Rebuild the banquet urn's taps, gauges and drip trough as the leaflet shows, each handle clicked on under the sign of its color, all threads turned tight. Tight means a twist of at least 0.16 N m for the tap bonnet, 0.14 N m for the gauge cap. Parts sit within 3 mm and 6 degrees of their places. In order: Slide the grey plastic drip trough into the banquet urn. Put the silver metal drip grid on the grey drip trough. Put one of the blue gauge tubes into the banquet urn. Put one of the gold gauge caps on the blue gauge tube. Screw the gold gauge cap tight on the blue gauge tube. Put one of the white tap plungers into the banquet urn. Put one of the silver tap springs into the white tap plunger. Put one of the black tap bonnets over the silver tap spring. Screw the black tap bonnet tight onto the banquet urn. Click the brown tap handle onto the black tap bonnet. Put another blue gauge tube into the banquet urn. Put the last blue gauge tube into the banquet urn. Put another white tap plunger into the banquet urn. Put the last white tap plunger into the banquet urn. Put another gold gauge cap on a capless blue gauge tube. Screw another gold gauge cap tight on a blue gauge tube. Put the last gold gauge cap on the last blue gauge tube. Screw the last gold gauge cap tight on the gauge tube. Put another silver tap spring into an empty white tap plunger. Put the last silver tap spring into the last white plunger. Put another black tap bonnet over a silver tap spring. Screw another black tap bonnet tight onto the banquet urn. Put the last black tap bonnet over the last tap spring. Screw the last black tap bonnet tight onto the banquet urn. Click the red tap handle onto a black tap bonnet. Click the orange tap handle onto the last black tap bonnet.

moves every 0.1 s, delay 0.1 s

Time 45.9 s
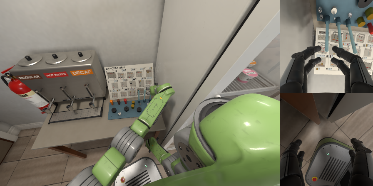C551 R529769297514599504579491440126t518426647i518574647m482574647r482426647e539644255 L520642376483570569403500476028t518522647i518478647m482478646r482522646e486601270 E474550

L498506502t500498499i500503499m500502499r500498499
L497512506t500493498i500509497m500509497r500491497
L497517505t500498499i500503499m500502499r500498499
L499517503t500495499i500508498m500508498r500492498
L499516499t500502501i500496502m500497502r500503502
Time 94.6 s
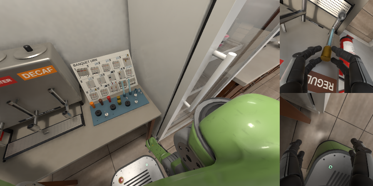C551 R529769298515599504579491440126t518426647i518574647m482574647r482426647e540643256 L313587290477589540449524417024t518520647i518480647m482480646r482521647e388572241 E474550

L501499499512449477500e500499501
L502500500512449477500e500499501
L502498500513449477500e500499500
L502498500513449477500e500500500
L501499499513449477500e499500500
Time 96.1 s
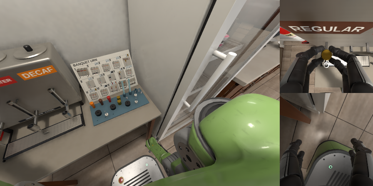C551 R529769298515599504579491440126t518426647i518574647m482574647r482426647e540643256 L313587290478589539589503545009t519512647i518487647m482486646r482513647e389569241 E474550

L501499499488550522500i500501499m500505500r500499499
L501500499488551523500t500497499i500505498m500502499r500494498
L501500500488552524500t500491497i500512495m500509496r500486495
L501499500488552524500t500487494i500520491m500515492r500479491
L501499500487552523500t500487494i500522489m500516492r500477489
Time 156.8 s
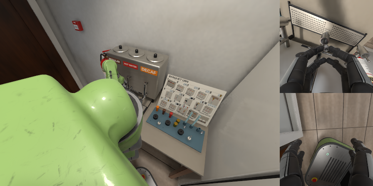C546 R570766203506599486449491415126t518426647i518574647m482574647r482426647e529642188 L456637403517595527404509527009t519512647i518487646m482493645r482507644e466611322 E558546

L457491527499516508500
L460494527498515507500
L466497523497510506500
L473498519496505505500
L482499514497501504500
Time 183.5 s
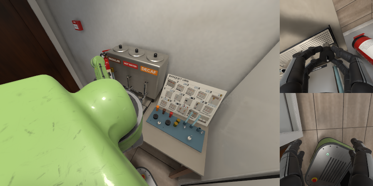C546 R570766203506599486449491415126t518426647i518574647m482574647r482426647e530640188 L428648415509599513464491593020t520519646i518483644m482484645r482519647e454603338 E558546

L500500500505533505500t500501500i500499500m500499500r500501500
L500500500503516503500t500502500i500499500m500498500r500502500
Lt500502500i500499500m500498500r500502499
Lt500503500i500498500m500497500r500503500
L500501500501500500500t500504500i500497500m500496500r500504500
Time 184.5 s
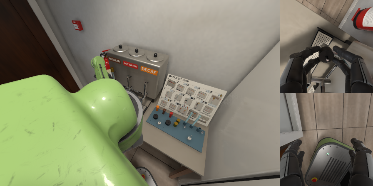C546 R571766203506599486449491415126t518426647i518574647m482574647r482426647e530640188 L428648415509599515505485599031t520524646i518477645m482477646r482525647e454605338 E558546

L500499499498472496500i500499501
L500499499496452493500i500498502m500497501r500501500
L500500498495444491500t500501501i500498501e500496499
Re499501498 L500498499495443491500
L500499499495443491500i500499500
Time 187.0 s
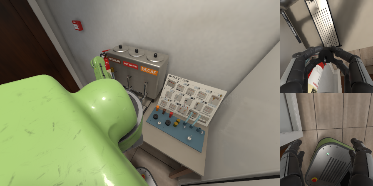C546 R571766203506599486449491415126t518426647i518574647m482574647r482426647e530641188 L428648415509598515416516447019t519517645i518482645m482481646r482519646e454598336 E558546

L500499499506558509500i500515495
L500499499506557509500
L500499500506557509500
L500499499506557509500
L501499499507557509500
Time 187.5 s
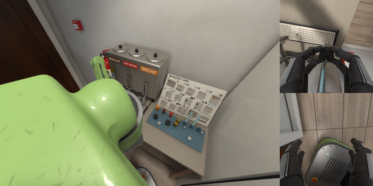C546 R571765203506599486449491415126t518426647i518574647m482574647r482426647e530640188 L428648415510599514411502546018t519517645i518483644m482482646r482519646e454601337 E558546

L500499500507557509500
L500499500507554508500t500494498i500507498m500507497r500490496
L501500500506547507500t500499500i500501500m500500501r500500501
L501500500505537506500t500501499i500499500m500499500r500501500
L501500500504526504500t499501499i500499500m500498500r500502500
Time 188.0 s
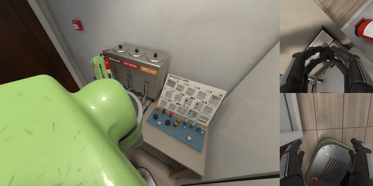C546 R571766203506599486449491415126t518426647i518574647m482574647r482426647e530640188 L428648415509599514495487599020t520519646i518482644m482482645r482520647e454604338 E558546

L501500500501504501500t499502499i500498500m500498500r500502499
L501501499498473496500t500503500i500498500m500497500r500503499
L501500499496451493500t500504500i500496500m500496500r500504500
L500499499495443491500m500496500
L500499499495442491500t500501500i500497500m500498500
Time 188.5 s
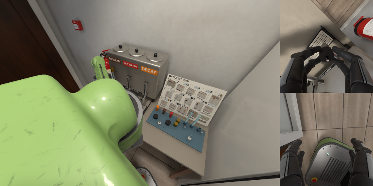C546 R571765203506599486449491415126t518426647i518574647m482574647r482426647e530640188 L429648415509599514464490593029t519523646i518478645m482478645r482524646e454603337 E558546

Re500499500 L500499499495443491500t500501501i500499501m500499501e500497499
L500499499495443491500m500499501r500501500
L500499499495443491500t500502501i500499502
L500499498495443491500i500498501m500499500
L500499498495443491500m500499500
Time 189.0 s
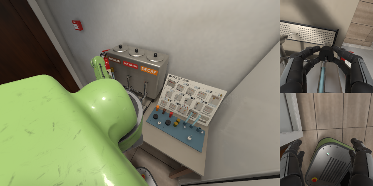C546 R571765203506599486449491415126t518426647i518574647m482574647r482426647e530640188 L428648415509598515404505527032t519525647i518476646m482475646r482525647e454601337 E558546

L500499499494443491500
L500499499494443491500
L500498499495443491500t499500500e501493500
L500499498495443492500
L500499499495447492500t500495500i500504500m500504500r500495500
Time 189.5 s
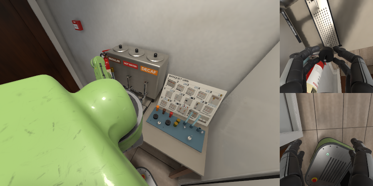C546 R571766203506599486449491415126t518426647i518574647m482574647r482426647e530640188 L428648415509598515430517431035t519526647i518474646m482475646r482526647e454597336 E558546

L501499499496454493500
L500499499497463494500t500495500i500504500m500504500r500495500
L500499499498474496500t500496500i500504500m500504500r500495500
L500499499500496499500t500499500i500501500m500501500r500499500
L501499499503527504500t500494498i500507498m500507498r500493498
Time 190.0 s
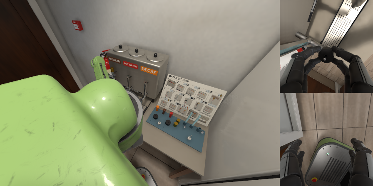C546 R571766203506599486449491415126t518426647i518574647m482574647r482426647e530640188 L428648415508598515499515401026t519520647i518479646m482479646r482521647e455593335 E558546

L501499499505549508500t500489495i500513495m500513495r500486494
L501499499505557509500t500490496
L500499499505558509500t500490496i500513495m500514495r500485494
L500498499505557509500t499490497i500515495m500516494r500483494
L501498499506557509500t499489496i500516494m500517493r500482493
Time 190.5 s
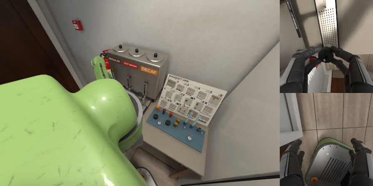C546 R571766203506599486449491415126t518426647i518574647m482574647r482426647e530640188 L429648415509598515429517432020t519517645i518481645m482481646r482519646e455597336 E558546

L501499499506557509500
L500499499506557509500i500515495
L500499499506557509500
L500499499506557509500
L500499499506557509500
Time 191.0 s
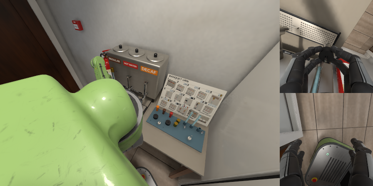C546 R571766203506599486449491415126t518426647i518574647m482574647r482426647e530640188 L428648415509599514404505527019t519517646i518483644m482482645r482519646e454600337 E558546

L501499499507557509500
L500499499507557509500i500513496m500514494
L500499500506554508500t500494498i500507499m500507498r500490497
L500500500506547507500t500499500i500501500m500499500r500499500
L501500500505537506500t500501500i500499500r500501500
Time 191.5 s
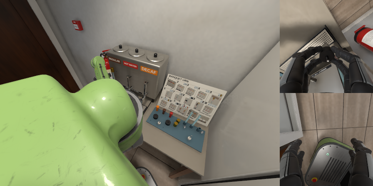C546 R571766203506599486449491415126t518426647i518574647m482574647r482426647e530640188 L428648415509599513473490596020t519518646i518483644m482483645r482519646e454603338 E558546

L501500499504526504500t499502500i500499500m500498500r500502500
L500500500501504501500t499502499i500498500m500498500r500502499
L500501499498473496500t500502499i500498500m500497500r500503499
L501500499496451492500t500504500i500496500m500496501r500504500
Re500499500 L501499499496443491500t500503500i500496500m500497500e500500499
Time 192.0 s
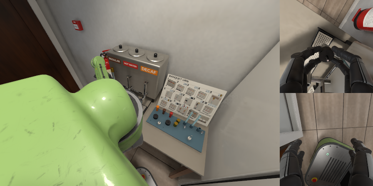C546 R571766203506599486449491415126t518426647i518574647m482574647r482426647e530640188 L428648415509599514494486599025t519521646i518480644m482479645r482522646e454604338 E558546

L500498499495443491500m500498500
L500499499495443491500t500501500m500499500r500502500
L500499499496455493500t500501500i500499501m500498501
L500499499498476497500t500502501i500499502
Li500499502m500498501
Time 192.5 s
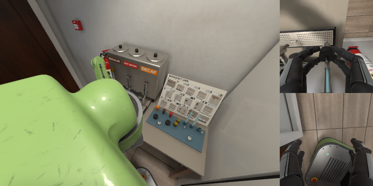C546 R571765203506599486449491415126t518426647i518574647m482574647r482426647e530640188 L429648415509598515414500551032t519524646i518476645m482476645r482525646e454602337 E558546

Li500499501
hold
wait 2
L500498498
hold
hold
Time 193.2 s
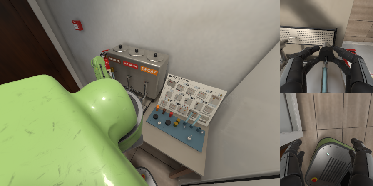C546 R571765203506599486449491415126t518426647i518574647m482574647r482426647e530640188 L428648415508598515411500546035t519526647i518474647m482475646r482526646e454602337 E558546

hold
L500499499498477496500
L500499499496454492500
Re500499500 L500499499495444491500e500495500
L500500498494444491500
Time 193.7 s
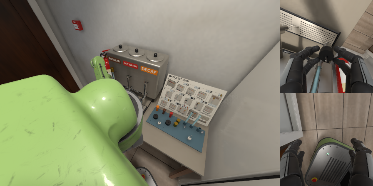C546 R571765203506599486449491415126t518426647i518574647m482574647r482426647e530640188 L428648415509598516400508506036t519526647i518474647m482475646r482526646e454600336 E558546

L500499499495443491500
L500499499495443491500
L501499499495443491500
L500499498495444491500t499497500i500503500m500502500r500498500
L500499499495450492500t499495500i500505500m500505500r500495500
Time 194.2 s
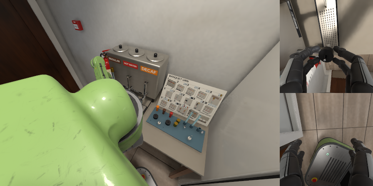C546 R571765203506599486449491415126t518426647i518574647m482574647r482426647e530640188 L428648415509598516446518418035t519526647i518474647m482475646r482526646e454597336 E558546

L500499499496458494500t500495500
Re500499500 L500498499497469496500t500495500i500505500m500505500r500495500e501498500
L501499499499482497500t500499500i500501500m500501500r500499500
L500499499502512501500t500495498i500507498m500507498r500493498
L500499499504540506500t500491496i500512495m500513495r500487495
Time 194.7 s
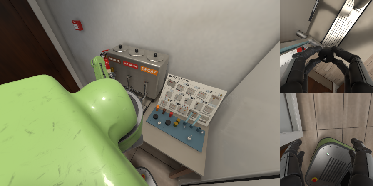C546 R571765203506599486449491415126t518426647i518574647m482574647r482426647e531640189 L428648415509598516492516402024t518520647i518480646m482480646r482521646e455595335 E558546

L500499499505554509500t500490496i500513495m500514495r500486495
L500499499505557509500t500490497i500514495m500515495r500485495
L500499499505557509500t500490497i500515495m500516494r500484494
L500499499506557509500t500489496i500516494m500516493r500483493
L500499499506557509500
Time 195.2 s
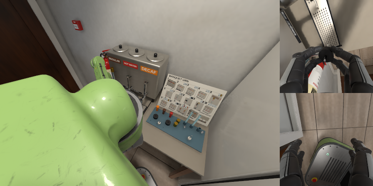C546 R571765203506599486449491415126t518426647i518574647m482574647r482426647e531640189 L428648415509598515411515456019t519517645i518482645m482483646r482518646e454598336 E558546

L500499499506558509500t499490496
L500499499506557509500
L500499499506557509500
L500499499506557509500
L500499499507557509500
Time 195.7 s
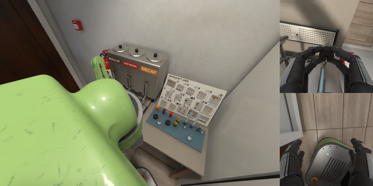C546 R570765203506599486449491415126t518426647i518574647m482574647r482426647e531640189 L428648415509599514411502546019t519517645i518483644m482483645r482518646e454601337 E558546

L500500499507558509500
L500500499507556509500t499492497i500511497m500510496r500487495
L500500500506550508500t500497499i500504499m500503499r500495498
L500500500505542506500t500500499i500499500m500499501r500501500
L500500500504532505500t500501500m500498501
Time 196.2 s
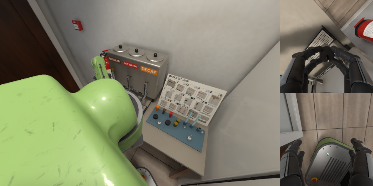C546 R570765203506599486449491415126t518426647i518574647m482574647r482426647e530640189 L428648415509599514488487598020t520519646i518482644m482483645r482519646e454604338 E558546

L500500500503518503500t500502500i500498501m500498501r500502500
L500500499500488498500t500502500i500498500m500497500r500502500
L500500499497460494500t500504500i500496500m500496500r500504500
L500500499496445492500m500496500r500503500
L500499499495442491500i500497500
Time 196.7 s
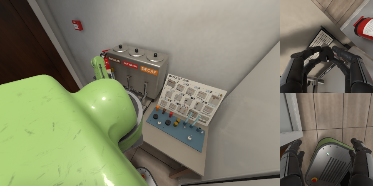C546 R571765203506599486449491415126t518426647i518574647m482574647r482426647e531640189 L428648415509599515475488596028t520523646i518479644m482479645r482523646e454604338 E558546

L500499499495443491500i500499500m500499500
L500499499495443491500t499501500i500500501m500499500r500501500
L501499498495443491500i500499501m500498500
L501498499495443491500t499502500i500498501m500498501r500502500
L500499499494443491500i500498501m500498501
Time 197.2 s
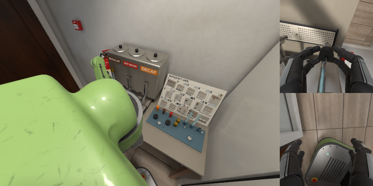C546 R571765203506599486449491415126t518426647i518574647m482574647r482426647e531640189 L428648415509598515404505527032t519525646i518476645m482476646r482525646e454601336 E558546

L500499499495443491500i500498501
L500499499495443491500
L500499498495443491500
L500499499495443491500
L500499499495444491500t500499500i500502500m500502500r500498500
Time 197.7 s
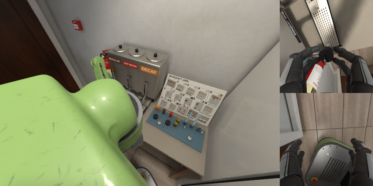C546 R571765203506599486449491415126t518426647i518574647m482574647r482426647e531640189 L428648415509598516430517431035t519526646i518474646m482475646r482526646e455596335 E558546

L500499499495450492500t500496500i500504500m500505500r500496500
L500499499496458494500i500504500
L500499499497469495500t500496500i500504500m500505500r500496500
L501499499499483497500t500496500i500504500m500504500r500496500
L500498499502512502500i500504500r500496500
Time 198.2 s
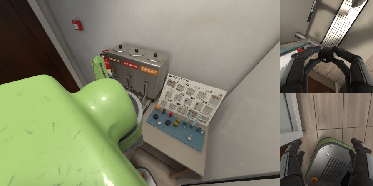C546 R571765203506599486449491415126t518426647i518574647m482574647r482426647e531640189 L428648415509598515498515401026t519521646i518479646m482479647r482522646e455591335 E558546

L500499498504540506500t500499500i500503499m500504499r500496499
L500499499505554509500t500494498i500510496m500511496r500489496
L500499499505557509500t500489496i500518493m500519492r500482493
L500499499505557509500t500489496i500518493m500519492r500482493
L500499498505557509500i500516494
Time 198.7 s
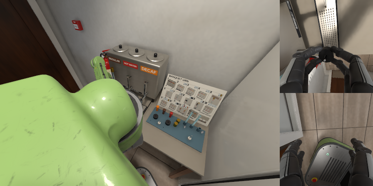C546 R571765203506599486449491415126t518426647i518574647m482574647r482426647e531640188 L428648415509598515429517431020t519518645i518482645m482483646r482519646e455594335 E558546

L500499498506557509500
L500499499506557509500
L500499499506558509500m500516493
L500499499506558509500
L500499499506557509500
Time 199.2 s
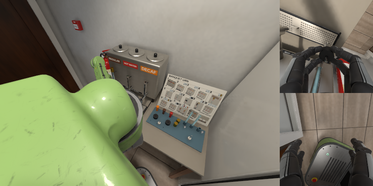C546 R570765203506599486449491415126t518426647i518574647m482574647r482426647e531640189 L428648415509599514404505528019t519518645i518483644m482484646r482519646e454598337 E558546

L500499499507557509500t499492497i500513497m500513495r500484494
L499499499507557509500t498490496i500515495m500514494r500482492
L499500499506557509500
L498500498505552509500t496492497r500485494
L496500498505545507500i500518494m500506497r500492497
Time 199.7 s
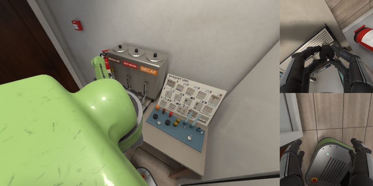C546 R570766203506599486449491415126t518426647i518574647m482574647r482426647e530640189 L429648416509599514479488597026t522520646i518477646m482492643r482511643e453602337 E558546

L496500497504534505500m500502499r500496499
L495499497503523504500
L495499498502513503500m500496501
Lt497490496m500493502r500494498
Lm500491503r500495498
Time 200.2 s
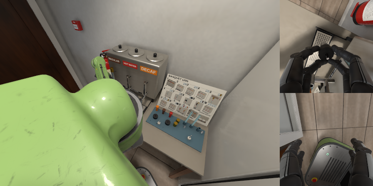C546 R570766203506599486449491415126t518426647i518574647m482574647r482426647e530640189 L429648416509599515514484598029t521520646i518475647m482498641r482511643e453604337 E558546

Lt498490496i499522493
L494499498t499492497i500517495m500493502r500497498
Lt500497499i500506499m500498501r500499500
Lt500501500i500500501m500499500r500501500
Lt500502500i500499500r500501500
L494499498500500500500t500502500i500499500m500497500r500502500
Lt500502500i500499499m500496500r500502500
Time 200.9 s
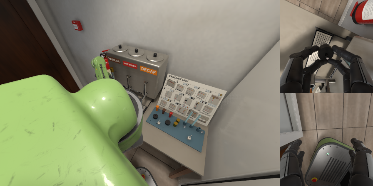C546 R570766203506599486449491415126t518426647i518574647m482574647r482426647e530640189 L429648416509599515516484597034t521522646i518472647m482497641r482512643e453604337 E558546

Lt499505500i500496500m500489502r500508501
Lt499504500i500495499m500477505r500511502
Lt498503500m500471506r500511502
Li500499499m500468506r500508502
L494500496i500502500m500468505
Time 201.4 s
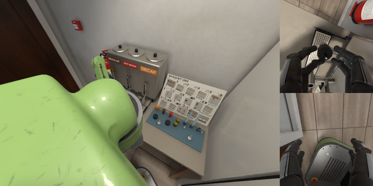C546 R570766203506599486449491415126t518426647i518574647m482574647r482426647e530640188 L429647416509598515516483597044t519527646i518467646m482486642r482523645e453603337 E558546

L497493498i500504500m500485502r500503501
L501481499i500505501m500504501
L505471497m500511500
L510468494501499500500t500498500i500502500m500501500r500498500
L522477486502494499500i500504500m500502500
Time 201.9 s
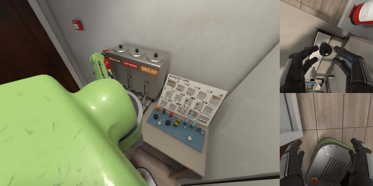C546 R571765203506599486449491415126t518426647i518574647m482574647r482426647e531640188 L429640415509598515516484597039t519527646i518472647m482469647r482527646e454601337 E558546

L534492478503488498500t500498500m500505500
L539500475504483497500m500505500
L539500476504482497500m500505500
L538500477505482496500t500498500i500504499m500503499r500497500
L537501478505482496500t500494499i500509498m500508498r500492499
